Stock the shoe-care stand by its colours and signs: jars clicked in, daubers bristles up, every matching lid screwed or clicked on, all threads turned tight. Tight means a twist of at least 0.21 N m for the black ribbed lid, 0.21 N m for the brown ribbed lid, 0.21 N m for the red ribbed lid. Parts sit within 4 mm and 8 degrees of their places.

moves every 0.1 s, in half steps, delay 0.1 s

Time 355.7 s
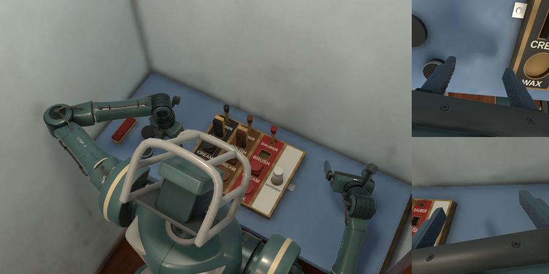C558 R588813416504555584597520483110e566831315 L443826451500600500581499442071e369764428

L405524502498488501500e445514417
L431528502500490500500e465512439
L459526502e482508467
L482516501501498502500
hold
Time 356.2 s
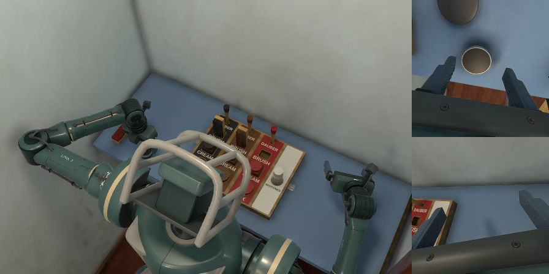C558 R588813415504555584597520483110e567831316 L424833452501600499586499448071e359767414

L500500500
hold
L500504500
L500514500
L500526500
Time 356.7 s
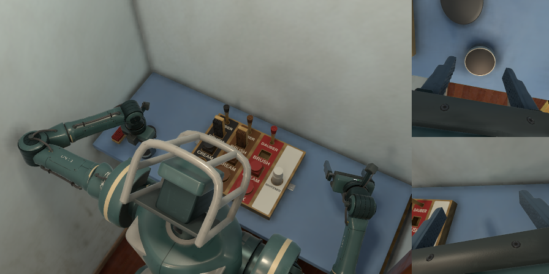C558 R588812415504555584597520483110e567831316 L424834452500600499586500449071e359767415

L498528501
L499524498
L500514500
hold
hold
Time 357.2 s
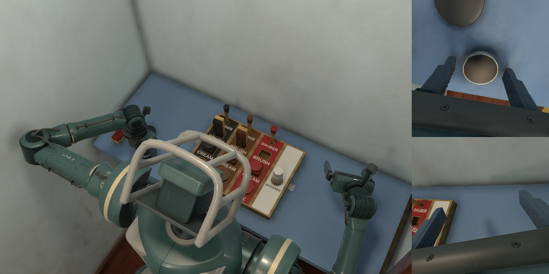C558 R588813415504555584597520483110e567831316 L424840452500600499586500449071e360767416

L500500500500500500467
hold
hold
hold
hold
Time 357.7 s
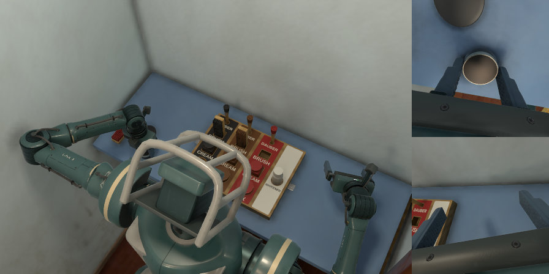C558 R588813415504555584597520483110e567831316 L424840452500600499586500449050e360767416

hold
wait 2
L507476496
L519456493
L549452484
L578458474
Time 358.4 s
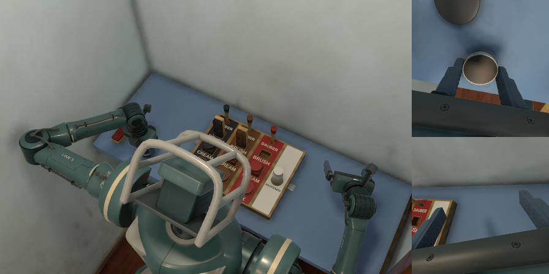C558 R588812415504555584597520483110e567831316 L427833451500600500586500449049e361766418

L593470469
Re500498500 L599482466e567484583
L600490465e579478583
L600494465
L600500465
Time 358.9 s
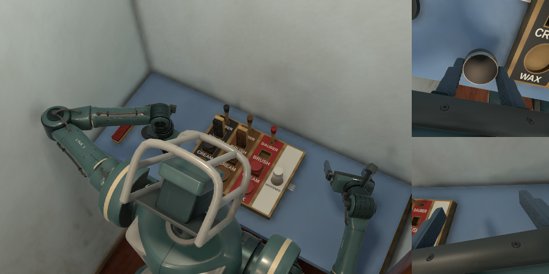C558 R588812416504555584597520483110e567831315 L453827441500600499586500448049e381762440

L595506468
L572516475
L544522485
L517514494
L503504498
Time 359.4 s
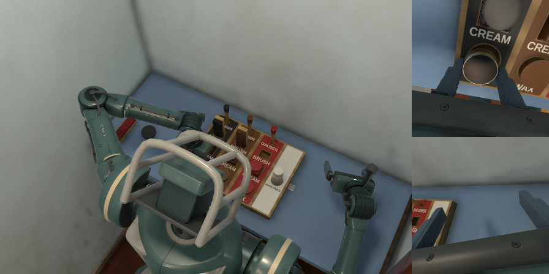C558 R588813416504555584597520483110e567831315 L472831434500600499586500448049e400763451

hold
hold
L501510502
L501522502
L498522501
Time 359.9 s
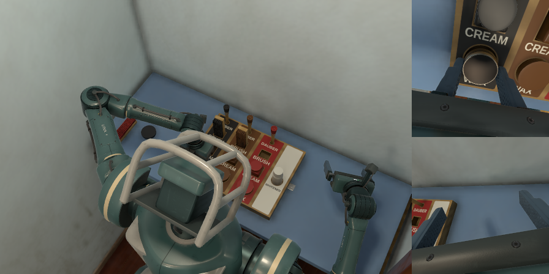C558 R588813415504555584597520483110e567831315 L473833434500600499586500449049e400764451

L500514500
L500508500
hold
hold
L500502500500500500516
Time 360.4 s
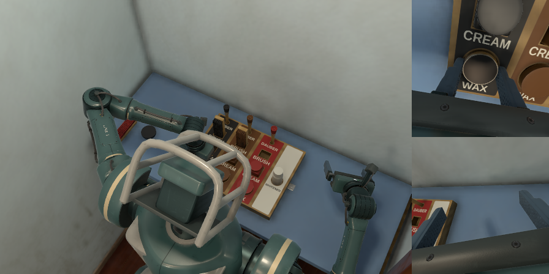C558 R588813415504555584597520483110e567831315 L472835435500600499586500449049e400765451

hold
hold
hold
hold
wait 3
L498484501
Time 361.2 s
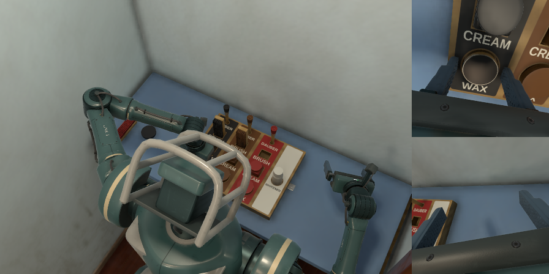C558 R588813415504555584597520483110e567831315 L472836435500600499586500448065e400765451

L493468504500500500512
L475466520
L453472538e441484473
L437480550
L429490557
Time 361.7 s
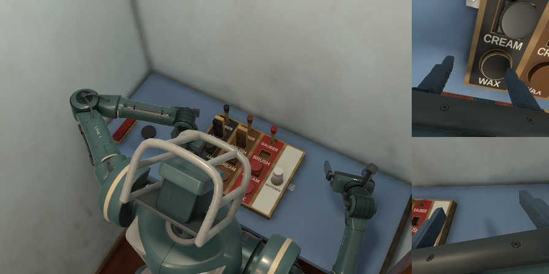C558 R588812415504555584597520483110e566830315 L463828442500600499586499449077e388762445

L426496559
L425498562
L426500559
L426500559
L424502560
